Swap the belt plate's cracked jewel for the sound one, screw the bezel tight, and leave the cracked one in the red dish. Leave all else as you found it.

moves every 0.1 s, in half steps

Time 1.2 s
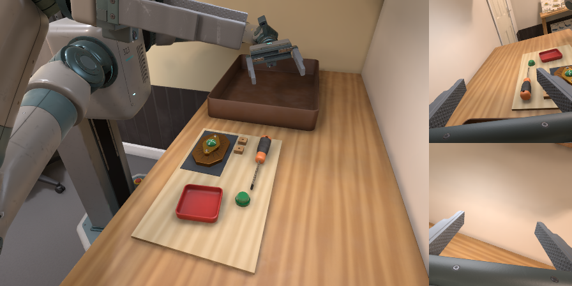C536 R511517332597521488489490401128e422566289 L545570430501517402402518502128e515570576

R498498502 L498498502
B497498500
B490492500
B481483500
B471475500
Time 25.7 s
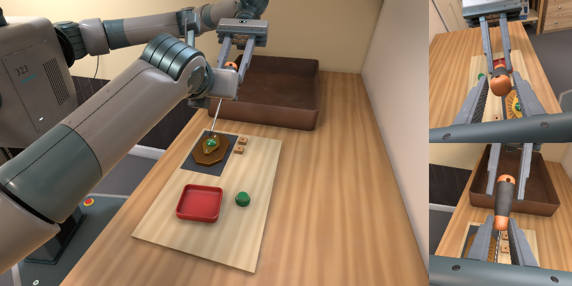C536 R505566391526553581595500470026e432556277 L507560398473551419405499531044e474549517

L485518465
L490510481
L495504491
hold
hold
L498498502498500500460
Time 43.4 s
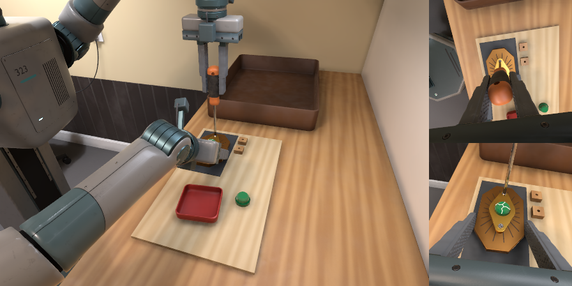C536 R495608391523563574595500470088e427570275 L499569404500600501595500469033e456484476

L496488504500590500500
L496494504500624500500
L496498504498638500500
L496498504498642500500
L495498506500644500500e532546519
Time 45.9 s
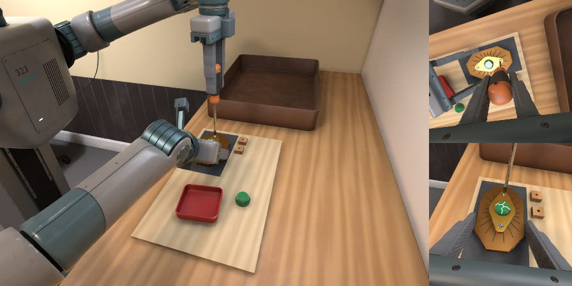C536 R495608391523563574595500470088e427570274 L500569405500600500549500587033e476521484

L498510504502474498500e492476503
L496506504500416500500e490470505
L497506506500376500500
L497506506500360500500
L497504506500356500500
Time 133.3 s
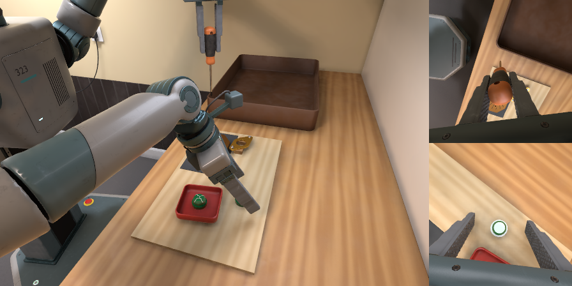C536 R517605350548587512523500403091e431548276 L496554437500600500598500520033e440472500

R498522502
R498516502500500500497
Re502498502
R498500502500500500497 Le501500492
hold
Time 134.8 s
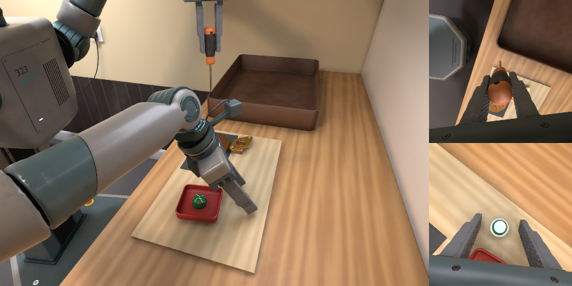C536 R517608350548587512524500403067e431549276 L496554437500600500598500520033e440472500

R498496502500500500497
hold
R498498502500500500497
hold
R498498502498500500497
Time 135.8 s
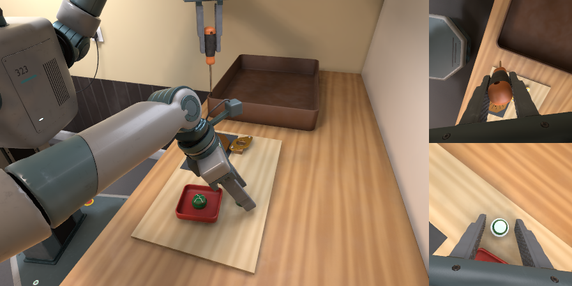C536 R517608350548587512523500403052e431549276 L496554437500600500598500520033e440472500

R498498502500500500497
hold
R498496502500500500497
hold
R498496502500500500497
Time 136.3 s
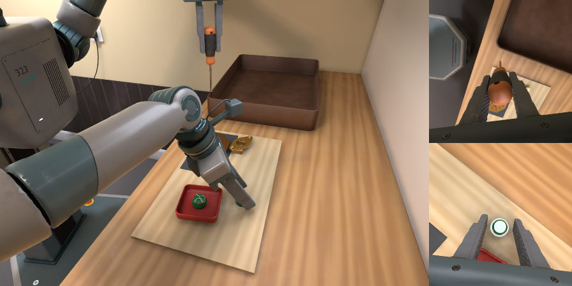C536 R517608350548587512523500403046e431549276 L496554437500600500598500520033e440472500

R498498502
R498498502500500500497
hold
R498498502500500500497
hold
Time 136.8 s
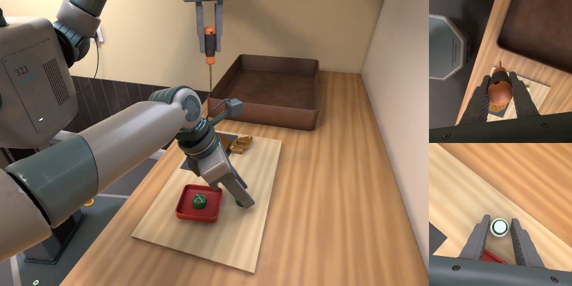C536 R517608350548587512523500403037e431549276 L496554437500600500598500520033e440472500

R498498502500500498497
hold
R498498500498500500497
hold
R500498502500500500497
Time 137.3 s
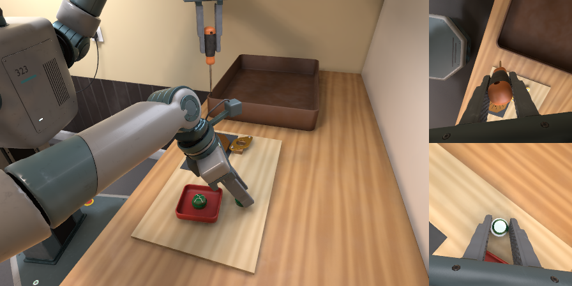C536 R517608350548587511524500403032e431549276 L496554437500600500598500520033e440472500

hold
R500498502500500500497
hold
R498498502500500500497
hold
R498498502500500500497
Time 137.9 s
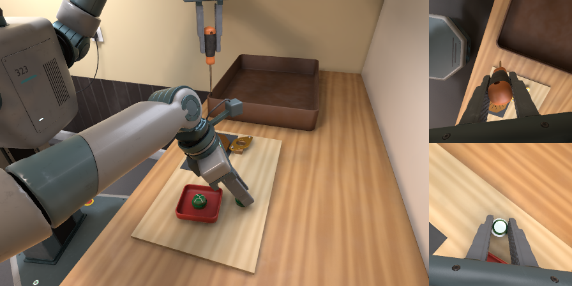C536 R517608350548587512523500403027e431549276 L496554437500600500598500520033e440472500

hold
hold
R498484502500494500500
R498468504500486500500
R497444506500474498500
R495432512500466498500
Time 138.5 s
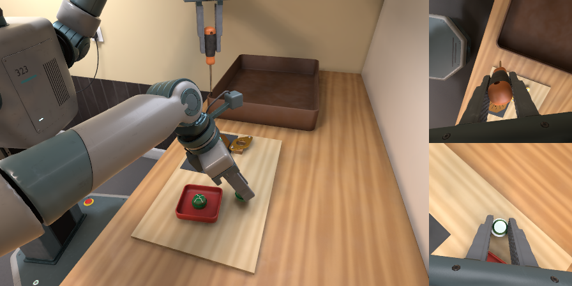C536 R517603350547587516532500405027e430547276 L496554437500600500598500520033e440472500

R488432525500460500500
R480444544500456500500
R474464566500454500500
R466480583500454500500
R462492593500454500500
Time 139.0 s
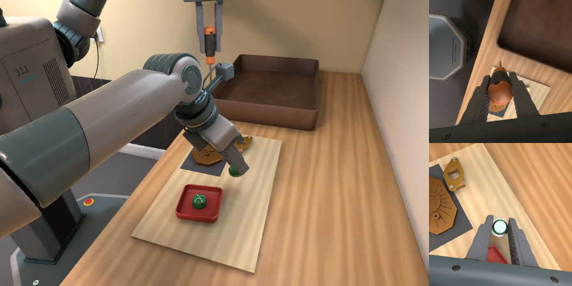C536 R512594362539587530560500420027e431544277 L496554437500600500598500520033e440472500

R459494597500454500500e534500529
R459496597500454500500e535498531
R459496595500454500500
R459496595500454500500
R459496595500454500500
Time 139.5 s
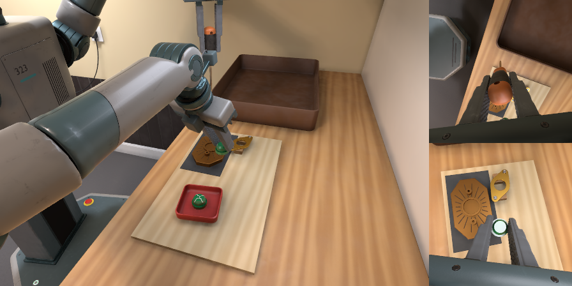C536 R504594381527587540583500444027e438544283 L496554437500600500598500520033e440471500

R459496595500456500500
R460498591500456500500
R465514577500464500500
R473530558502472500500
R483540535502484500500
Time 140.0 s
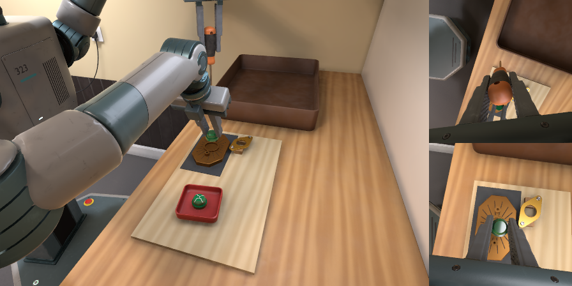C536 R498597397516587546595500468027e446546292 L496554438500600500598500520033e440471500

R491540515e509522511
R496528504
hold
hold
hold
R498500502
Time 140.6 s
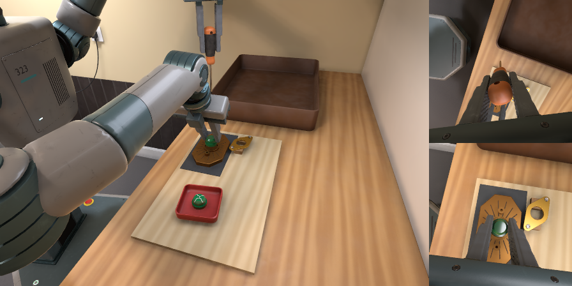C536 R497601398515587547595500470027e447549292 L496554437500600500598500520033e440471500

R498504502
R498508502
R498510500
R498510500
R498510500
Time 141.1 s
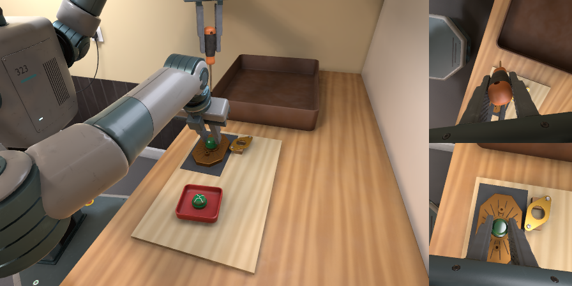C536 R497603398515587547595500470027e447550292 L496554437500600500598500520033e440471500

R498510502
R498508502
hold
hold
R498500500498500500513
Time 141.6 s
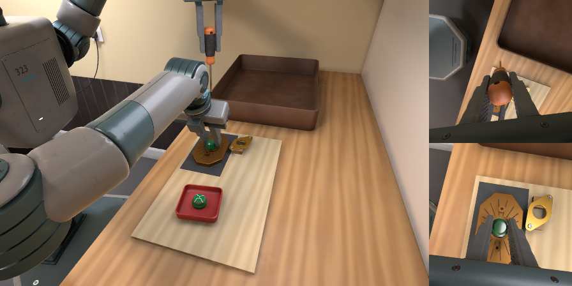C536 R497605398515587547595500470027e447551292 L496554437500600500598500520033e440471500

hold
hold
hold
R498496502
R498484502500506500500
R502470500502514500508
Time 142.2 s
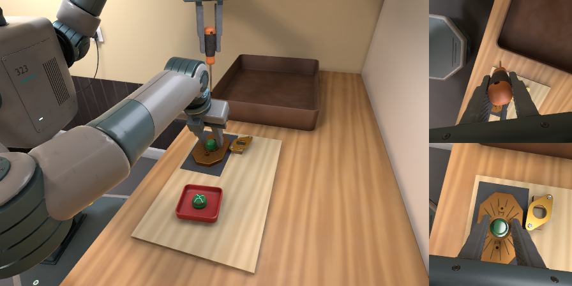C536 R497604398515587546595500469040e447550293 L496554437500600500598500520033e440471500

R512456501502526500500
R526454504502536498522
R549468510500544498500
R569490514500548498521
R583504517500548500500e534490549
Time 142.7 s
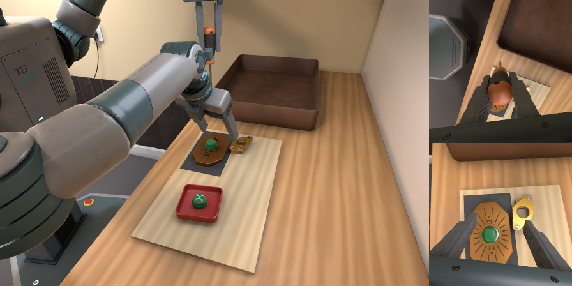C536 R504598400527587542585500447091e449545296 L496554437500600500598500520033e440471500

R585512518502544498509e534492551
R571510514502536498500e528494545
R551508511500528498500e523500536
R530502505
R512500503500508498500
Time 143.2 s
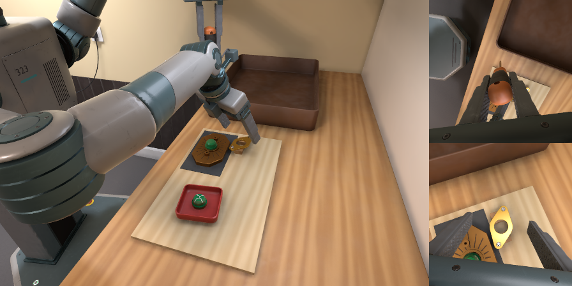C536 R518600402536587535569500428100e454544304 L496554437500600500598500520033e440471500

hold
hold
hold
R498506500500500500497
R500514500
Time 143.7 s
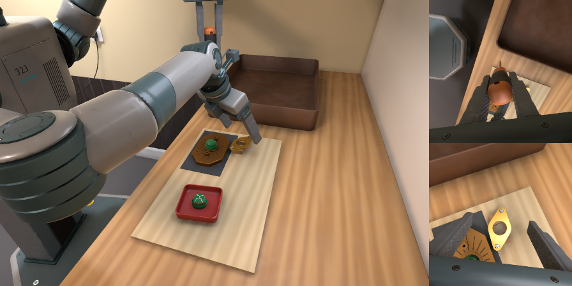C536 R519600402537586534568500427097e454544304 L496554437500600500598500520033e440471500

R500524500500500500497
R500530500
R498530500500500500497
R498526500
R498522500500500500497
